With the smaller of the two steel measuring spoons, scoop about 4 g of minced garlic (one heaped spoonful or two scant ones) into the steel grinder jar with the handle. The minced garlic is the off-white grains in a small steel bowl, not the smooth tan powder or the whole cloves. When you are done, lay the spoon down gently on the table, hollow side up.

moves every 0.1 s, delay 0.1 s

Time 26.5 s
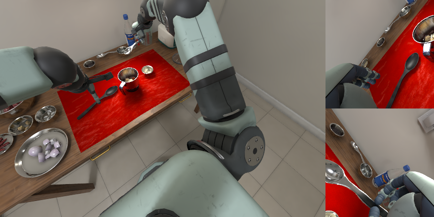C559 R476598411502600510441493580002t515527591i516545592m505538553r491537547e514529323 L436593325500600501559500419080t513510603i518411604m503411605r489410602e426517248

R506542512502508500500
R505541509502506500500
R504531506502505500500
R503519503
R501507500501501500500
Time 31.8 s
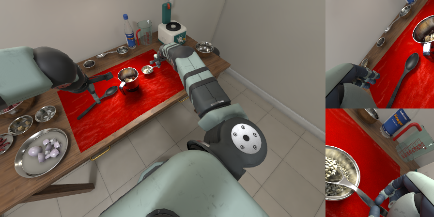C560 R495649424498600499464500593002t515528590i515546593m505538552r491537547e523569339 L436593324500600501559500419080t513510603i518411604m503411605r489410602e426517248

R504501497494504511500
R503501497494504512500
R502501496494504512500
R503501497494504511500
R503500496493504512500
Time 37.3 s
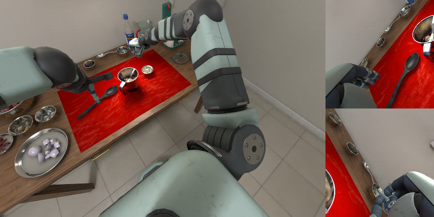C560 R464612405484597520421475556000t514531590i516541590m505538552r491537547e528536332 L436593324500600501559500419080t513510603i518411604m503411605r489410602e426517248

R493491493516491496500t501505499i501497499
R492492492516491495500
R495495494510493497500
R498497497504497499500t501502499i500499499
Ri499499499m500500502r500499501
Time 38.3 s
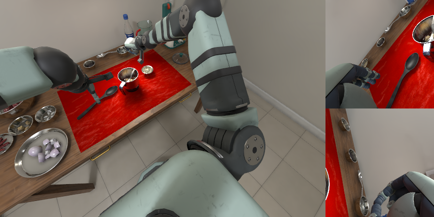C560 R461609404486590541412469537000t514532590i516541590m505536556r491535550e525532329 L436593325500600501559500419080t513510603i518411604m503411605r489410602e426517248

hold
hold
hold
hold
hold
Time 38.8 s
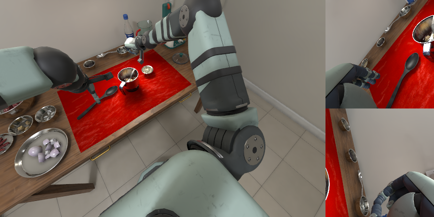C560 R461609404486590541412469537000t514532590i516542591m505536557r491534551e525532329 L436593325500600501559500419080t513510603i518411604m503411605r489410602e426517248

hold
hold
hold
hold
Rt501502499i500498499
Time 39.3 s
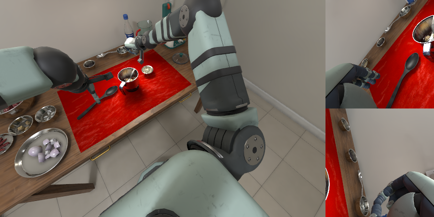C560 R461609404486590541412469537000t514532590i516542591m505536557r491534551e525532329 L436593325500600501559500419080t513510603i518411604m503411605r489410602e426517248

hold
hold
hold
Ri500499499
hold
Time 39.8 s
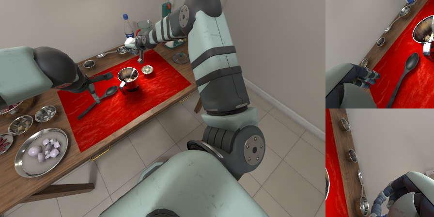C560 R461609404486590541412469537000t514532590i516541591m505536557r491534551e525532329 L436593325500600501559500419080t513510603i518411604m503411605r489410602e426517248

hold
hold
hold
hold
hold
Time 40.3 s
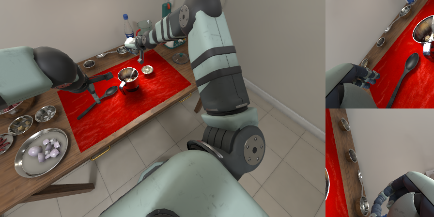C560 R461609404486590541412469537000t514532590i516542591m505536557r491534551e525532329 L436593325500600501559500419080t513510603i518411604m503411605r489410602e426517248

hold
hold
hold
hold
hold
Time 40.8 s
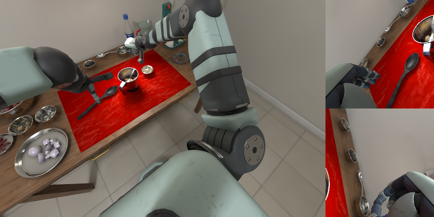C560 R461609404486590541412469537000t514532590i516542591m505536557r491534551e525532329 L436593325500600501559500419080t513510603i518411604m503411605r489410602e426517248

hold
hold
hold
hold
hold
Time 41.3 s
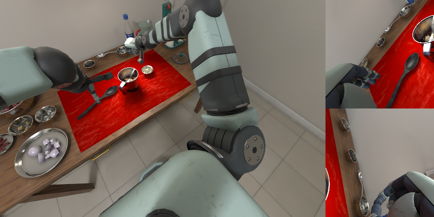C560 R461609404486590541412469537000t514532590i516542591m505536557r491534551e525532329 L436593325500600501559500419080t513510603i518411604m503411605r489410602e426517248

hold
hold
hold
hold
hold
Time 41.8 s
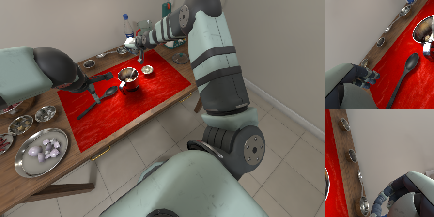C560 R461609404486590541412469537000t514532590i516542591m505536557r491534551e525532329 L436593325500600501559500419080t513510603i518411604m503411605r489410602e426517248

hold
hold
hold
hold
hold
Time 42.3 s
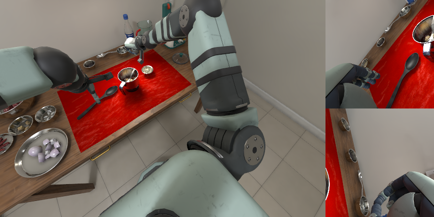C560 R461609404486590541412469537000t514532590i516542591m505536557r491534551e525532329 L436593325500600501559500419080t513510603i518411604m503411605r489410602e426517248

hold
hold
hold
hold
hold
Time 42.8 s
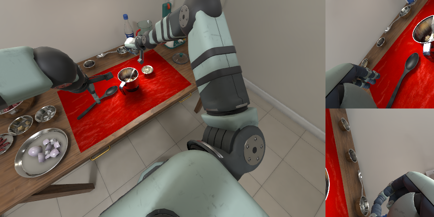C560 R461609404486590541412469537000t514532590i516542591m505536557r491534551e525532329 L436593325500600501559500419080t513510603i518411604m503411605r489410602e426517248

hold
hold
hold
hold
hold
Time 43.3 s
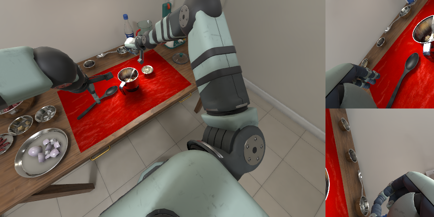C560 R461609404486590541412469537000t514532590i516542591m505536557r491534551e525532329 L436593325500600501559500419080t513510603i518411604m503411605r489410602e426517248

hold
hold
hold
hold
hold
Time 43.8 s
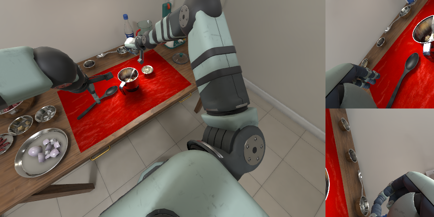C560 R461609404486590541412469537000t514532590i516542591m505536557r491534551e525532329 L436593325500600501559500419080t513510603i518411604m503411605r489410602e426517248

hold
hold
hold
hold
hold
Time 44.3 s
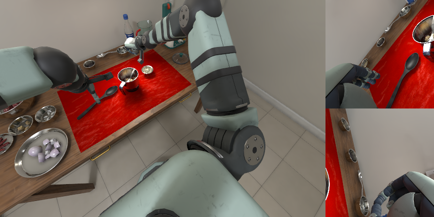C560 R461609404486590541412469537000t514532590i516542591m505536557r491534551e525532329 L436593325500600501559500419080t513510603i518411604m503411605r489410602e426517248

hold
hold
hold
hold
hold
